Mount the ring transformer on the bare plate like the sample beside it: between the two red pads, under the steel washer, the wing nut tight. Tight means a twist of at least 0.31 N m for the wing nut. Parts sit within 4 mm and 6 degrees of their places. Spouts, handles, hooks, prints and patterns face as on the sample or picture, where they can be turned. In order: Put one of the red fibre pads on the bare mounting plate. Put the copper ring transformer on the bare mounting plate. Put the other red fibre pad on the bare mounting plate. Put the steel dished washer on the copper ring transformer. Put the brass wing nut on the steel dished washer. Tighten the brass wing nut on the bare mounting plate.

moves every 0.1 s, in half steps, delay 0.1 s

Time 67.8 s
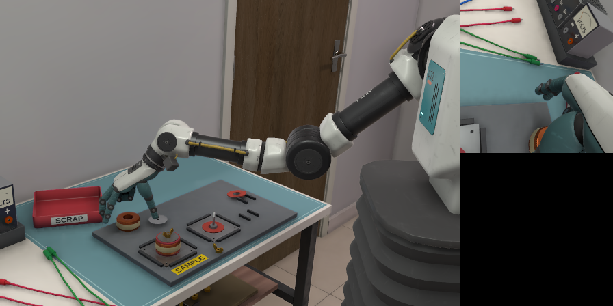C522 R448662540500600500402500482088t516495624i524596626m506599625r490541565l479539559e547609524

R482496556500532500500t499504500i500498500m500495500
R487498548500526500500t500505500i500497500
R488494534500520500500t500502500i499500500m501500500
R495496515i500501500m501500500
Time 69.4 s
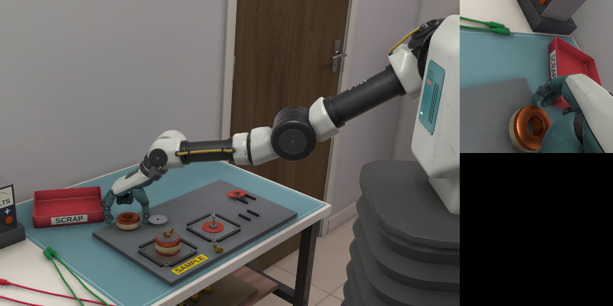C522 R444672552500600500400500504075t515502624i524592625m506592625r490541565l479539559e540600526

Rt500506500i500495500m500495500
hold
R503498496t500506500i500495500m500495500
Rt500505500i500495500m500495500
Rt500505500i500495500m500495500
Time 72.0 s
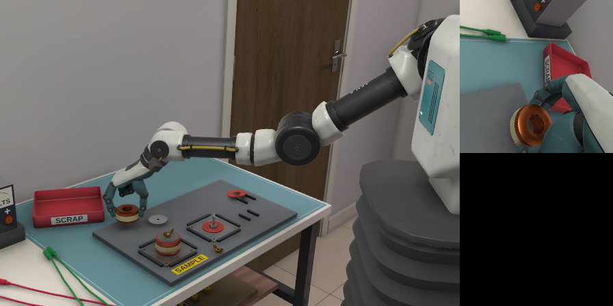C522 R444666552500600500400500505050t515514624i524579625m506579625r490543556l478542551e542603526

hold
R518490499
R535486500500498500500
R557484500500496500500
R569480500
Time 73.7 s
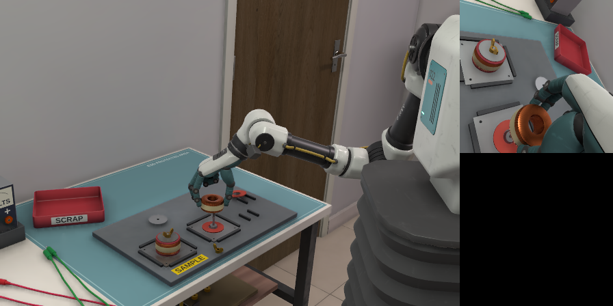C522 R498658554499600500400499496050t515514624i524579625m506579625r490543556l478542551e600625547

hold
hold
hold
hold
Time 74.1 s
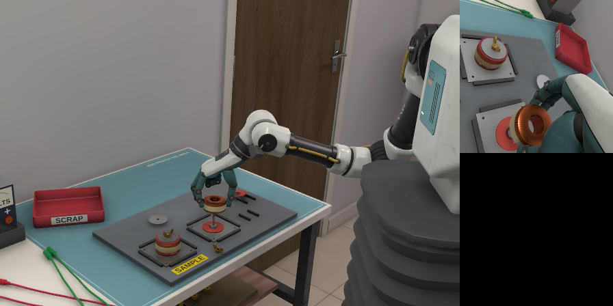C522 R498658554500600499400500496050t515514624i524579625m506579625r490543556l478542551e600625547

R500496498
R498498498
hold
R500496498
hold
R500498498
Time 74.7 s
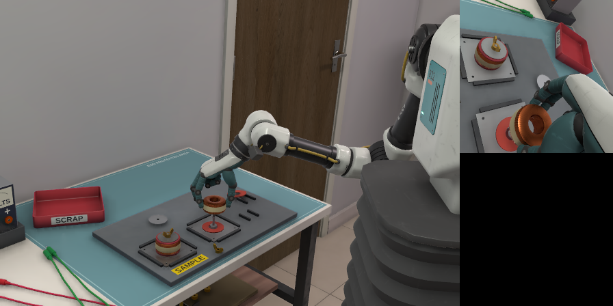C522 R498658554500600500400500496050t515514624i524579625m506579625r490543556l478542551e600625547

R500510498
R498526498502500500500
R500536498
R501538496
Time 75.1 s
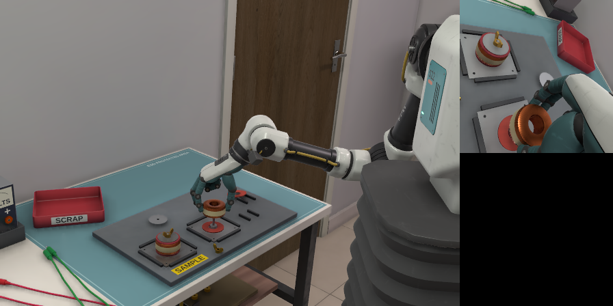C522 R498664554500600500400500496050t515514624i524579625m506579625r490543556l478542551e600626545

R500532498
R500526498
R500516498
R500506498
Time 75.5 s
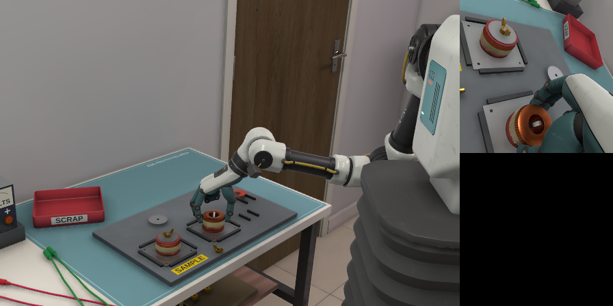C522 R498670554500600500400500496050t515514624i524579625m506579625r490543556l478542551e600627542

R500500498
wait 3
R500498498t501515498i499492499m500492498
Rt500501500i500499500m500499500
Rt500498500i500502500m500502500
Rt500497500i500504500m500504500
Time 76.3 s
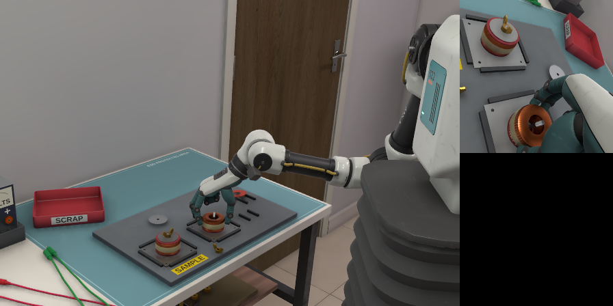C522 R498671554499600500400499496054t515512624i524581625m506581626r490543556l478542551e600627542

Rt500493500i500507500m500507500r500499502l500499501
Rt500495500i500505500m500505500r500499504l500499504
Rt500498500i500502500m500502500l500499503
Rm500499500r500499506l501499505
R500494498t500496500i500504500m500504500l500500503
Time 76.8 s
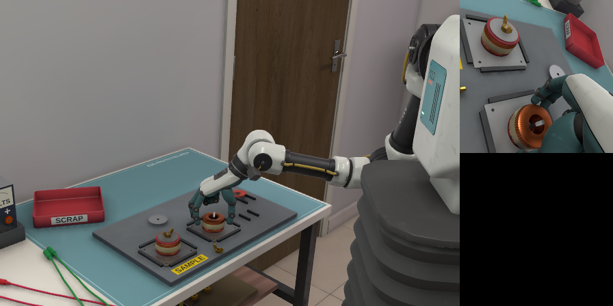C522 R498671554500600500400500496064t515507625i524586626m506586625r490541560l478540554e600627542

R500490498r500499505l500500503
R500480500500496498500r500500502
R502470502498488498500r500500501l501499502
R505462515498480500500
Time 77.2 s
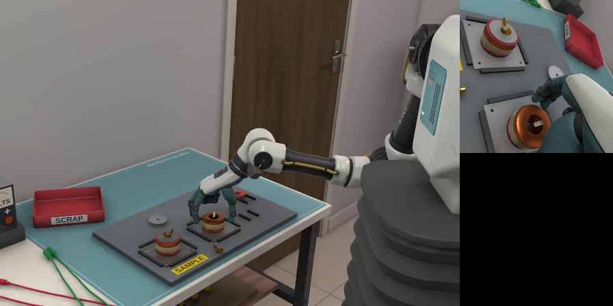C522 R498668555500600500400500494072t515503625i524590626m506590625r490540565l478540558e600626545

R513464539498474502500
R521474565496470499500
R529488585496468499500
R531498595496470499500
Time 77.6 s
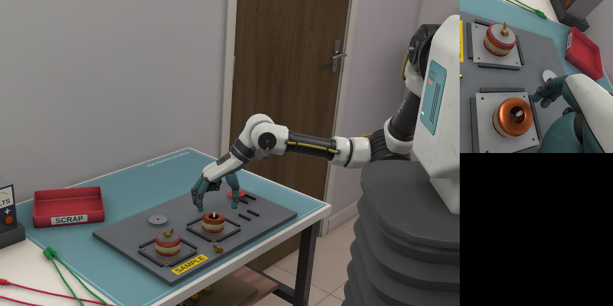C522 R501663564501600498403500475072t515503625i524590626m506590625r490540566l479539559e603614564

R533506600496470499500
R531512597496470497500
R529516597498468498500
R529516589498468500500
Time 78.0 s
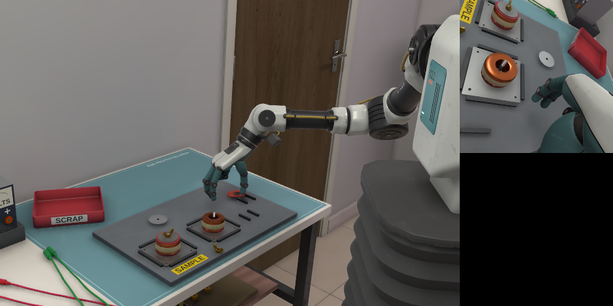C522 R507665585503600497411501455072t515503625i524590626m506590625r490540566l479539559e601601577

R525514576496470499500
R518510556496474497500
R513508541498478498500
R510504522500486500500
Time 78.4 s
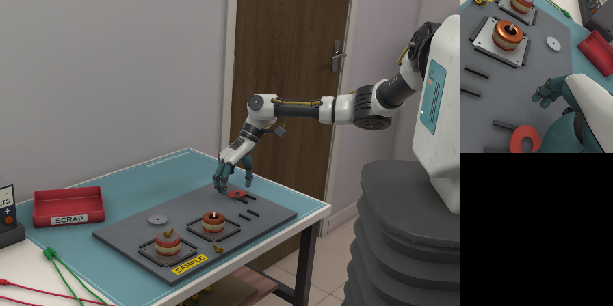C522 R512668600504600495421500438072t515503625i524590626m506590625r490540566l479539559e590599577

R506500509
hold
hold
hold
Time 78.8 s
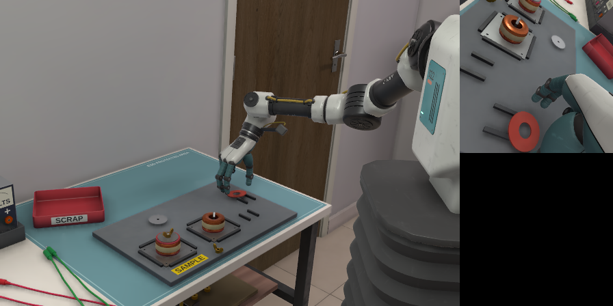C522 R513669603504600495424500435072t515503625i524590626m506590625r490540566l479539559e588599577

hold
hold
R501496494
hold
hold
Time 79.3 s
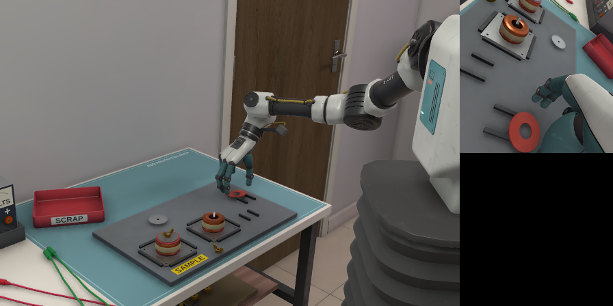C522 R513669602504600495424500435072t515503625i524590626m506590625r490540566l479539559e589599577

R502496498500498500500
hold
hold
Rt500499500i499503500m500495499
Rt500494500i496508500m499477491
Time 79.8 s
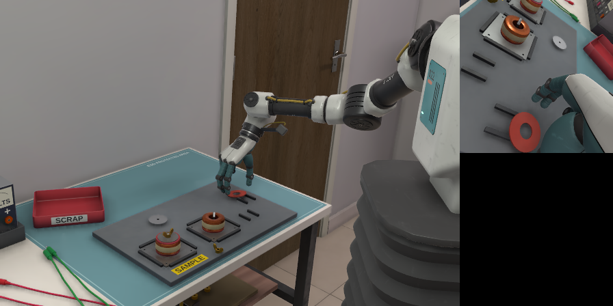C522 R513669602504600495425500434072t515503625i524590626m506590625r490540566l479539559e588599577

Rt500489499i494512499m499458469
Rt500487498i493511498m500463456
Rm501481466
Ri497503499m501495484
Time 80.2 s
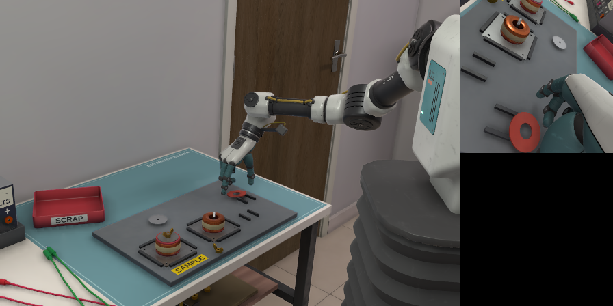C522 R513669602504600495425500434069t515491623i517604624m505546586r490540566l479539559e588599577

Rt500498500m501498493
Rm500500495
hold
hold
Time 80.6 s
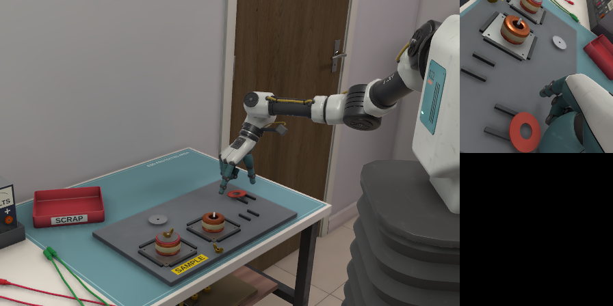C522 R513669602504600495425500434072t515487623i515606624m506543576r490540566l479539559e588599577

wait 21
R500500498t500512502i500484501
R500504498i500482499
R503506496t500512501i500486495
R503506496t500509496i501488484
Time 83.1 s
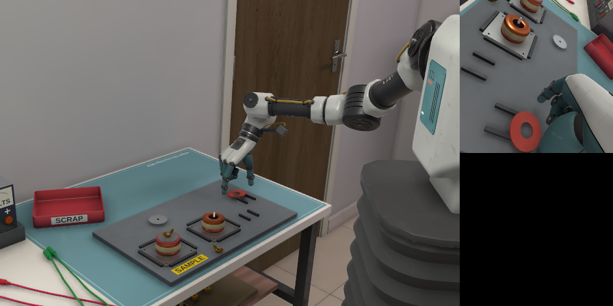C522 R513670603504600495424500434055t515497625i515591624m506544574r490540566l479539559e588600577

R503506496t500509491i500496492
R501506496t500511484i500497492
R500504498t501509493i500498499
R502506498t500505501i500495497m500500499r500500499l500500499
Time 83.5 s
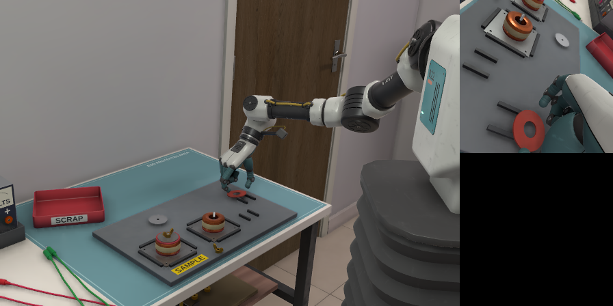C522 R513672602504600495425500434035t516513613i515580611m506544574r490540566l479539559e587601576

R503510496t500501504i500498500
R503514496t499497501i499502503r499500500l500500501
R501510496t499496498i500504504m500500501r500500501l500500501
R500508498t500500493i501498496r500500501
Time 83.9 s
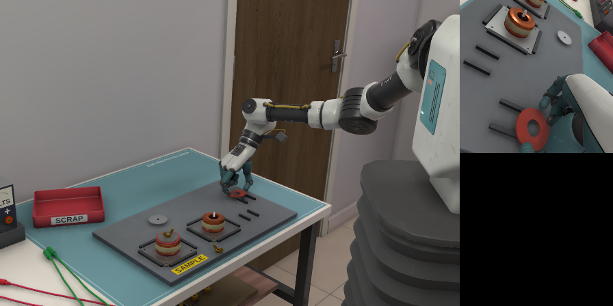C522 R513675602504600495425500434032t516514616i515579612m506544573r490540565l479539559e585601575

R500508498t501503492i501497494
R503508496t501504494i501497496
R503508496t500503497i500497499
R503506496t500504499i500495500
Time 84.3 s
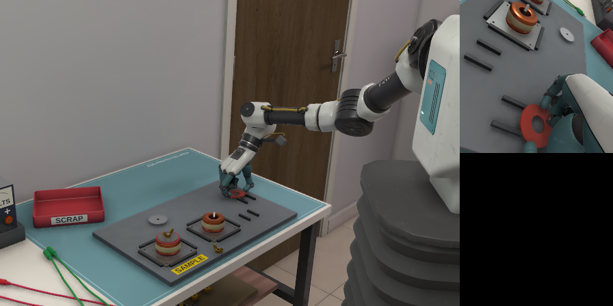C522 R513678602504600495425500434029t516516607i516577608m506544574r490540566l479539559e583602573

R503504496t500501500i500495500
Ri500495501
hold
Ri500495501
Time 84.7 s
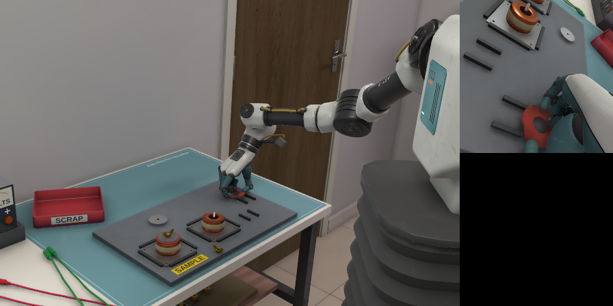C522 R513678602504600495425499434026t516517607i517572607m506544574r490540566l479539559e582602573

R504500499t500500499i501495500
R504492499i501496501
R502484498i500496501
R502476498i500496501
